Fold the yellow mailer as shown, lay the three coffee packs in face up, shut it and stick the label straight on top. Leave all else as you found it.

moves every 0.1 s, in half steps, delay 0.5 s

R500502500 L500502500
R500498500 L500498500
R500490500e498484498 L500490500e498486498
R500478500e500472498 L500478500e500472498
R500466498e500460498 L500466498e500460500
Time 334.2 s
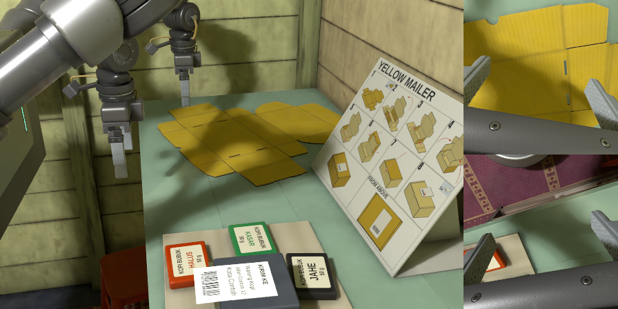C527 R447608464500600500490500600110e470521409 L467614570500600500490500600110e411522583

R500458498e498452498 L500456498e498454498
R500448500e495446494 L500448498e496448496
R500448500e496448496 L500448500e496448496
R500454498e498450498 L500456500e498452498
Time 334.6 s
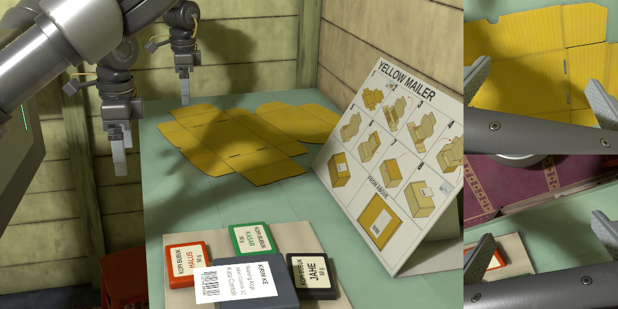C527 R448607464500600500490500600110e470520409 L468613570500600500490500600110e411521583

R500460500e498452498 L500460500e498454498
R500460500e498454498 L500460500e498454498
R498462500e498456500 L500460500e498456498
R498460500e498454498 L500458498e498454498
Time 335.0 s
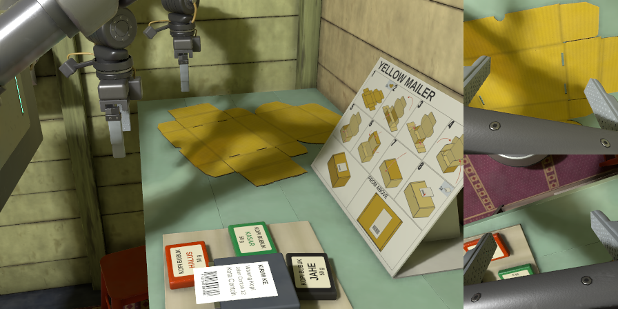C527 R448596464500600500490500600110e470511409 L468603570500600500490500600110e411512583

R500462500e498456498 L500462498e498456498
R500464500e500458498 L500464500e500458500
R500464498e500456498 L500462500e500456500
R500458498e498452498 L500458500e498452498
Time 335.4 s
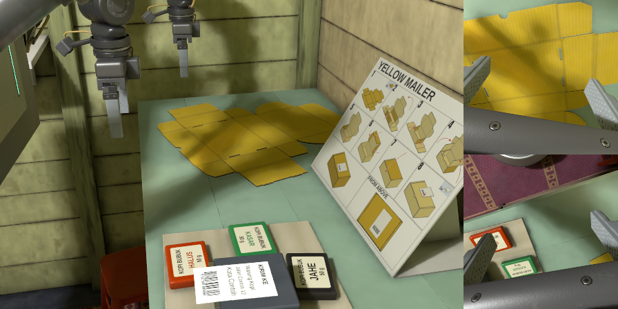C527 R448587464500600500490500600110e469502408 L468594570500600500490500600110e411503582

R500458500e498452498 L500458500e498454498
R500460500e498454498 L500460498e498456500
R500460500e500454498 L500460498e498456500
R500460500e500454498 L500460500e498454498
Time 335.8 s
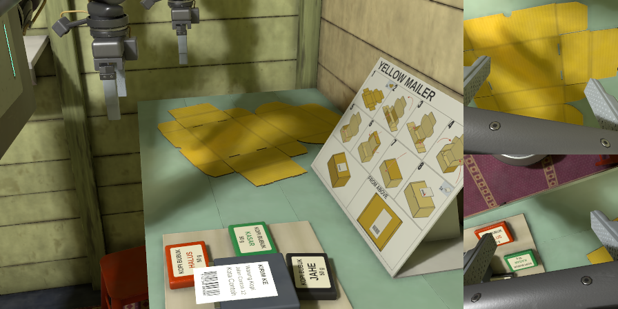C527 R447579464500600500490500600110e469493408 L468585570500600500490500600110e411494582

R500464500e500456500 L500462500e500456498
R500470498e502460502 L500470500e502460500
R500480498e502472502 L500482500e502470502
L498494500
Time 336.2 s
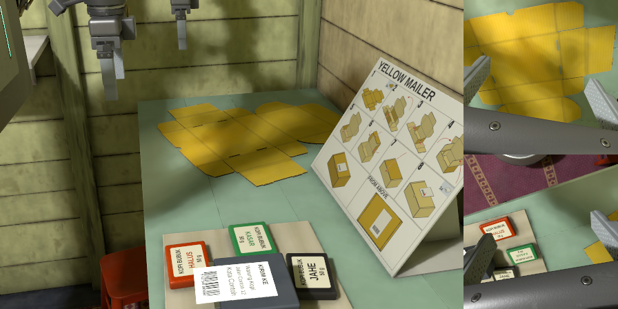C527 R447570464500600500490500600110e469484408 L468576570500600500490500600110e411485582

hold
R500502500
hold
L500500498
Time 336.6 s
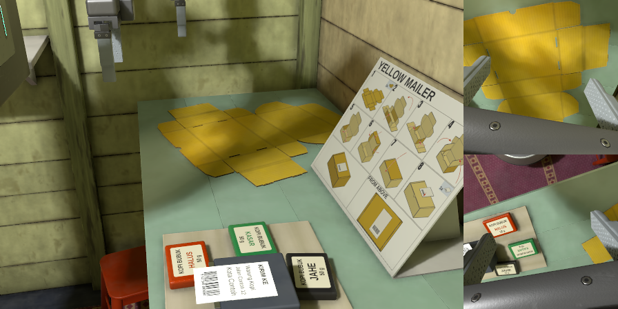C527 R447562464500600500490500600110e470476409 L468569570500600500490500600110e411477583

hold
L500502500
L497500506
L491500511
L488498515500498498500
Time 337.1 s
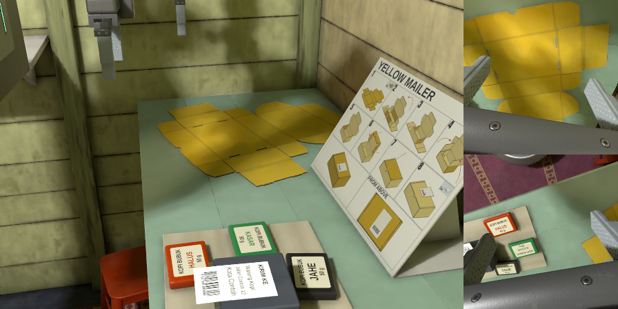C527 R448562464500600500490500600110e470475409 L467568570500600500490500600110e411475583

L482498522e473496507
L479498526502498496500e467496508
L475498529e463498510
L469502531e457502513
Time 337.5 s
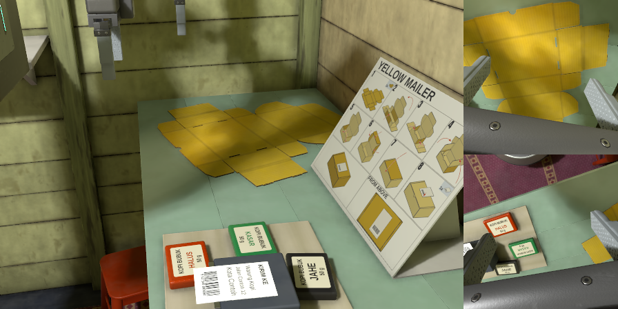C527 R448562464500600500490500600110e470475409 L467568571500600500490500600110e411475583

L465504534500500498500e453504513
L461508534498500496500e447508514
L459510532498500496500e443514516
L455514531498500496500e440520518
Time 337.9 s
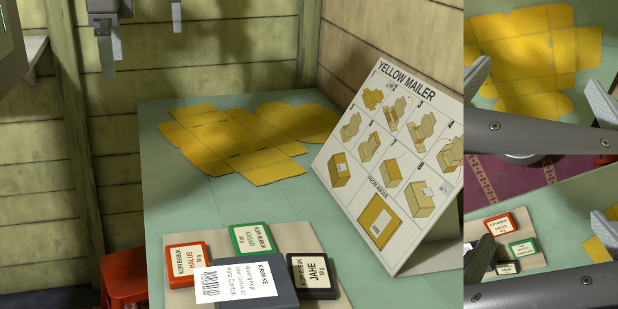C527 R448562464500600500490500600110e470475409 L464567575502600500489500599110e406475585

L455520527496502496500e442524518
L454526521494504497500e444528518
L457534515494506497500e446534518
L458538506491506495500e447540516
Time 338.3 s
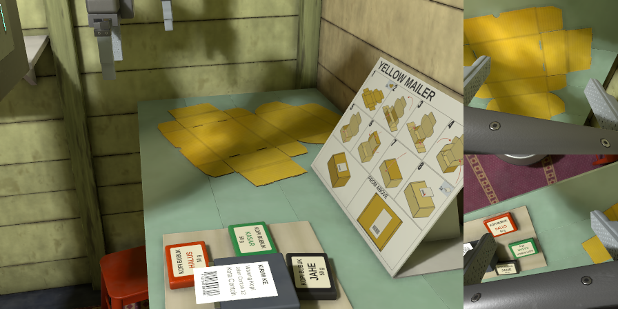C527 R448562464500600500490500600110e470475409 L457568582504600500489501599110e396477588

L462544498491508495500e451546515
L467548489489512495500e458554517
L474552483489516495500e468560518
L481554474487520495500e474564517
